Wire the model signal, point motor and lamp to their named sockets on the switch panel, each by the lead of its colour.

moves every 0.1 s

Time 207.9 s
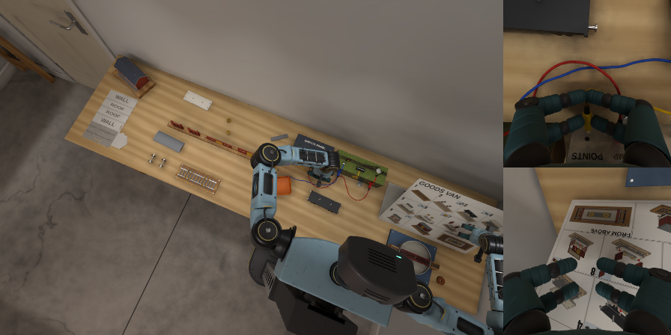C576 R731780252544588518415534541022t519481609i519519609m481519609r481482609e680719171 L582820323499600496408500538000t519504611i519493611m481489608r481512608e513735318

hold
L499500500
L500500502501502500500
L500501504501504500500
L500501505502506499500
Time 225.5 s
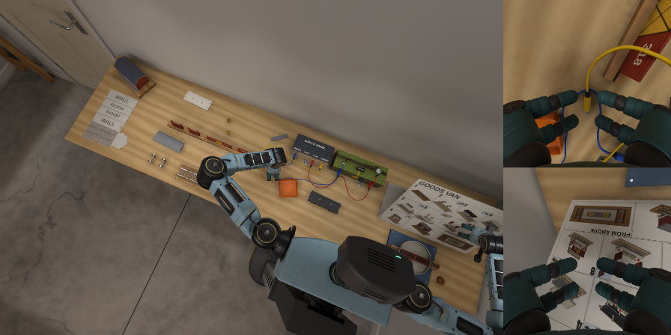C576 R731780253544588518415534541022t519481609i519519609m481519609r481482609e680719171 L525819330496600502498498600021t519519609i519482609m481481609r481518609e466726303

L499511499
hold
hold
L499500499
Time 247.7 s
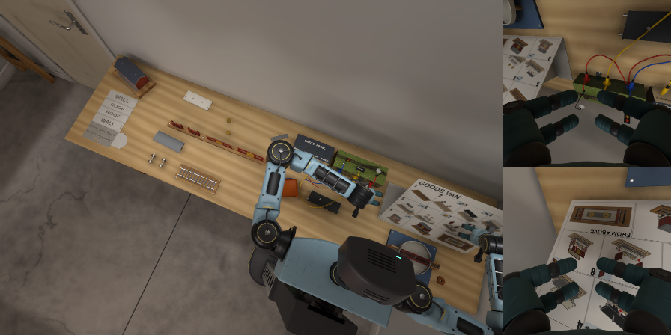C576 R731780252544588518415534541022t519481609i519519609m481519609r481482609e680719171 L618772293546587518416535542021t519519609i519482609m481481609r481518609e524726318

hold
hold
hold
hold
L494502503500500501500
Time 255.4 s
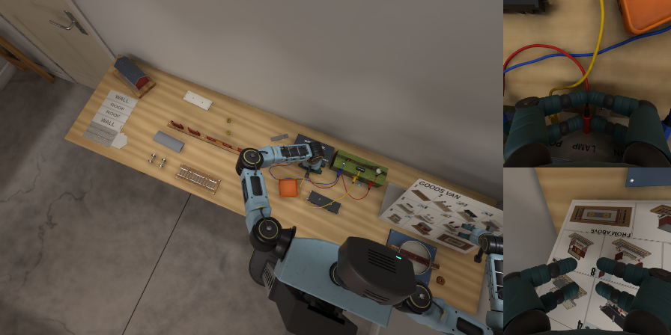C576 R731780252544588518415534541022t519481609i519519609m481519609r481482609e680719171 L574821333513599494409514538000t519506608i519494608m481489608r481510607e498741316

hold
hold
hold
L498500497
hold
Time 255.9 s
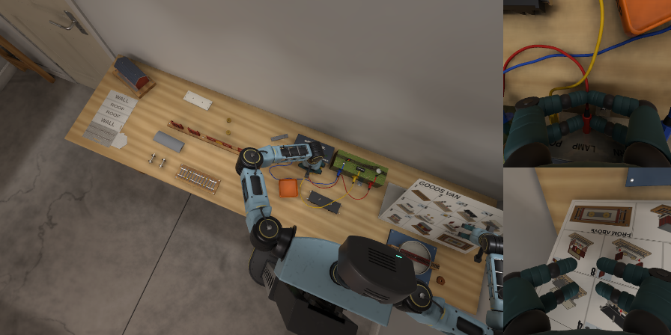C576 R731780252544588518415534541022t519481609i519519609m481519609r481482609e680719171 L574821333512599494409514538000t519506608i519494608m481489608r481510607e498741316

L498500496
hold
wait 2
L498499498
L499499500
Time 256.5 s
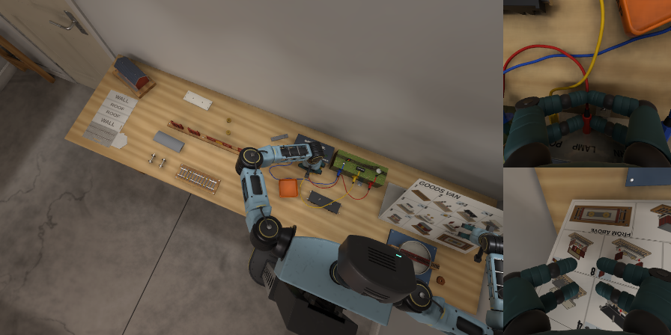C576 R731780253544588518415534541022t519481609i519519609m481519609r481482609e679719171 L574821333512599494409514538000t519506608i519494608m481489608r481510607e497741316

L499499501
L500500502i500518482
Lt500492493i500513488m500515488r500486489
L499500501t500502498i500501497m500504496r500496497
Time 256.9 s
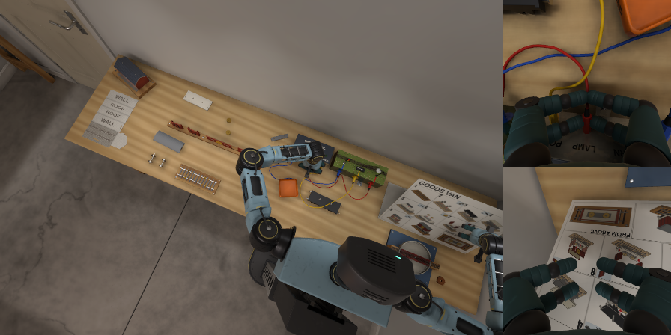C576 R731780252544588519415534541022t519481609i519519609m481519609r481482609e680719171 L574821333512599494409514538000t519506608i519494608m481489608r481510607e498741316

Lt500509501i500491501m500496501r500504501
Lt500510501i500489501m500495501r500505501
Lt500508502i500490502m500496501r500505501
Li500495501m500497501r500504501
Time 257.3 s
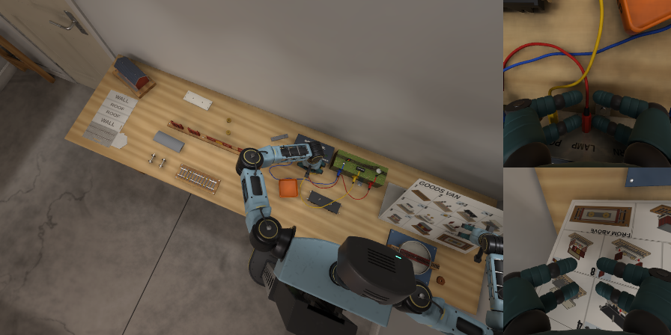C576 R731780253544588518415534541022t519481609i519519609m481519609r481482609e680719171 L574821333513599494409514538013t519515609i519486609m481485609r481515609e498741316

Lt500501500m500499500r500501500
L499498498t500503500i500497500m500497500r500503500
L498496498
L497492496t500502500
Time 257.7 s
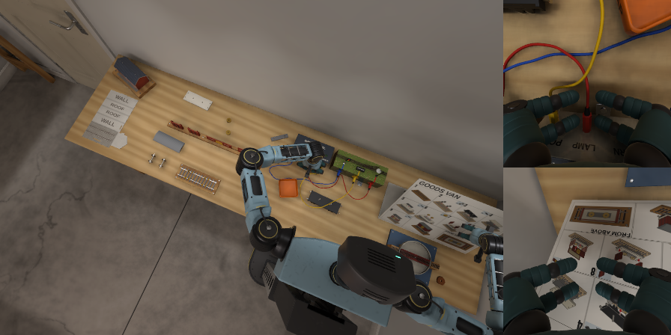C576 R731780252544588518415534541022t519481609i519519609m481519609r481482609e680719171 L574821333513599494409514538018t519517609i519483609m481483609r481517609e498741316

L494484494
L491475491e488486501
L489464488501500499500
L487455486503500498500
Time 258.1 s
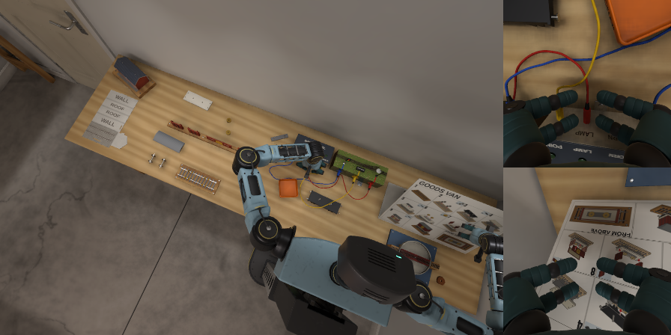C576 R731780252544588518415534541022t519481609i519519609m481519609r481482609e680719171 L573815331513599494409514538021t519518609i519481609m481481609r481519609e494737316

L488447484506500496500
L489442485509500493500
L491439487512500490500
L494437489515500488500
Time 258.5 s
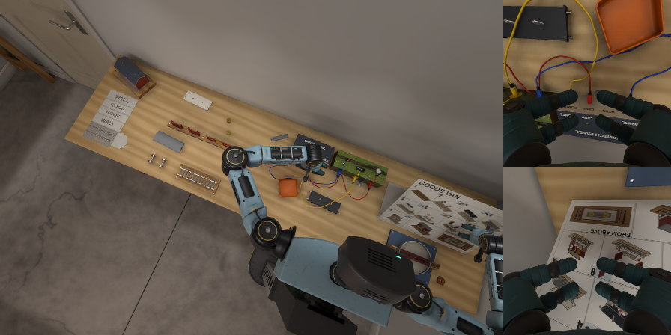C576 R731780252544588518415534541022t519481609i519519609m481519609r481482609e680719171 L569795326520598504410517540021t519518609i519481609m481481609r481519609e483730313

L495436491517500487500e467479486
L496437491518500486500e471480485
L497442492517500487500e474480486
L498449493515500488500e479485487
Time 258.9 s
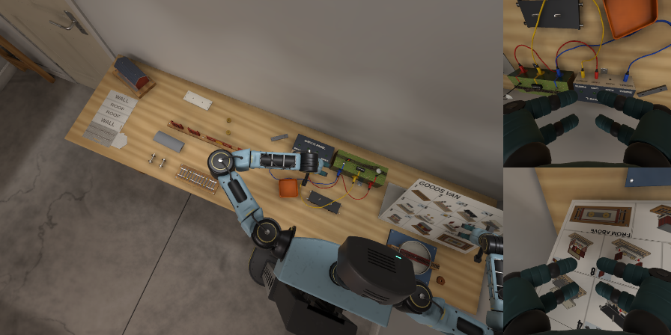C576 R731780252544588518415534541022t519481609i519519609m481519609r481482609e680719171 L568775324534591523412522543021t519518609i519481609m481481609r481519609e473723308

L498461495511500491500
L498472497508501493500
L499484498
hold
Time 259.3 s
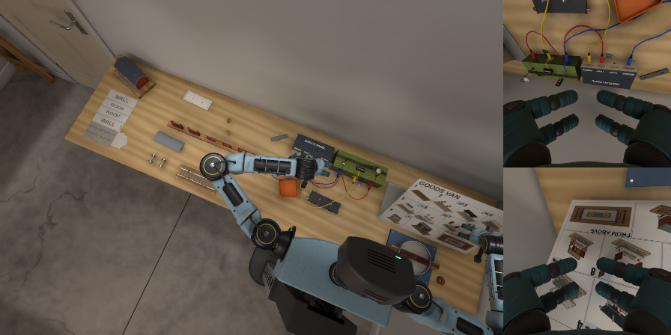C576 R731780252544588518415534541022t519481609i519519609m481519609r481482609e680719171 L568764323542585532415524546021t519518609i519481609m481481609r481519609e469720305

hold
hold
hold
hold
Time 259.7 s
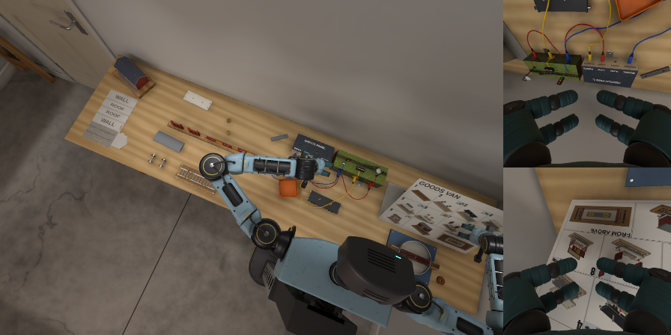C576 R731780252544588518415534541022t519481609i519519609m481519609r481482609e680719171 L568763323542585533415524547021t519518609i519481609m481481609r481519609e469720305

hold
hold
hold
hold
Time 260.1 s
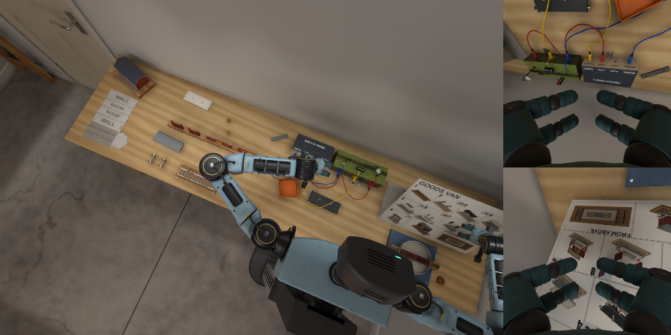C576 R731780252544588518415534541022t519481609i519519609m481519609r481482609e680719171 L568763323542585533415524547021t519518609i519481609m481481609r481519609e469720305

done
